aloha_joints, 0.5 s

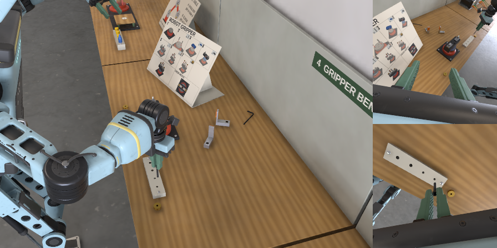R joints 82 52 -73 97 -103 91 -2, 487 -311 126, 0 0 -100, 70 -72 0, 9. L joints 60 83 -28 101 -54 67 -45, 466 393 370, 44 -69 -57, -84 -54 0, 60. Torso joints 489. Base. Camera 346 -1103 938, 23 75 -63, 96 -29 1
[1.041, 1.449, -0.481, 1.754, -0.947, 1.174, -0.779, 0.54, 1.434, 0.911, -1.266, 1.690, -1.800, 1.589, -0.033, 0.08, 0.489, 0.000, 0.000, 0.000]

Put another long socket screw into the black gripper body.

[1.040, 1.450, -0.481, 1.755, -0.947, 1.174, -0.779, 0.54, 1.559, 0.684, -1.278, 1.458, -1.784, 1.671, -0.370, 0.00, 0.489, 0.000, 0.000, 0.000]
